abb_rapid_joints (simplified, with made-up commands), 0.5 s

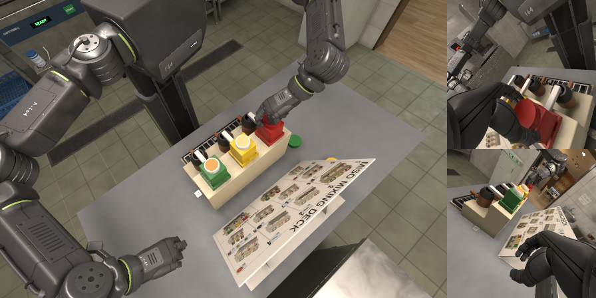R joints 81 83 -89 82 127 -72 -79, 448 -449 201, 0 0 -100, 34 94 0, 22, tips 13 22 104, 20 57 105, 6 56 105, -9 34 55, -18 33 50. L joints 94 22 -98 84 131 -72 -77, 460 -10 241, 0 0 -100, 65 76 0, 59, tips 16 -3 105, 19 -76 105, 4 -74 105, -8 -36 48, -18 -35 43. Torso joints 751. Base. Camera 607 -358 750, -35 33 -88, 80 60 -10
T_ROB_R: MoveAbsJ [80.8,83.0,-89.1,82.4,126.8,-71.7,-79.4], v10, fine, tool0;
T_ROB_R: g_MoveTo 21.7;
T_ROB_R: Set_thumb [13.0,22.2,104.2];
T_ROB_R: Set_index [20.1,56.6,105.5];
T_ROB_R: Set_middle [5.7,56.4,105.0];
T_ROB_R: Set_ring [-8.6,33.9,55.4];
T_ROB_R: Set_little [-17.8,33.2,49.9];
T_ROB_L: MoveAbsJ [94.0,21.9,-98.1,83.9,130.6,-72.4,-77.0], v10, fine, tool0;
T_ROB_L: g_MoveTo 59.3;
T_ROB_L: Set_thumb [16.2,-3.0,104.7];
T_ROB_L: Set_index [18.6,-75.9,105.2];
T_ROB_L: Set_middle [3.9,-74.0,105.2];
T_ROB_L: Set_ring [-8.1,-35.8,48.0];
T_ROB_L: Set_little [-18.3,-34.6,43.4];
Set_torso [750.9];
Set_base [0.0,0.0,0.0];

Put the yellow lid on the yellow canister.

T_ROB_R: g_MoveTo 21.8;
T_ROB_R: Set_thumb [12.9,22.3,104.2];
T_ROB_R: Set_index [20.0,57.3,105.5];
T_ROB_R: Set_middle [5.7,56.3,105.0];
T_ROB_R: Set_ring [-8.7,34.0,55.0];
T_ROB_R: Set_little [-18.3,33.2,49.4];
T_ROB_L: MoveAbsJ [97.3,23.0,-95.5,84.3,132.3,-75.3,-73.7], v60, fine, tool0;
T_ROB_L: g_MoveTo 72.7;
T_ROB_L: Set_thumb [13.3,3.5,104.6];
T_ROB_L: Set_index [19.9,-81.7,105.2];
T_ROB_L: Set_middle [5.6,-82.2,105.2];
T_ROB_L: Set_ring [-8.0,-34.2,54.1];
T_ROB_L: Set_little [-17.8,-32.7,49.5];
Set_base [0.1,0.0,0.0];
